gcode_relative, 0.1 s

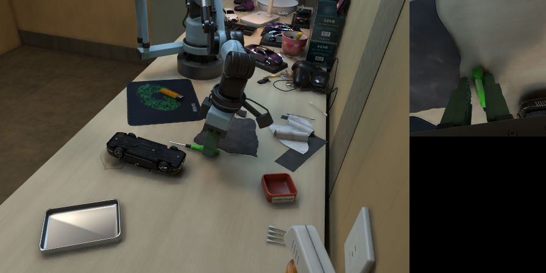R 398 -182 16, -16 -15 -98, 71 -71 0, 22. Camera 901 -485 484, -70 40 -60, 47 88 4

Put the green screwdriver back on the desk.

G91 G1 X0.2 Y-2.3 Z12.7 A0.6 B0.1 C2.2 S21.8
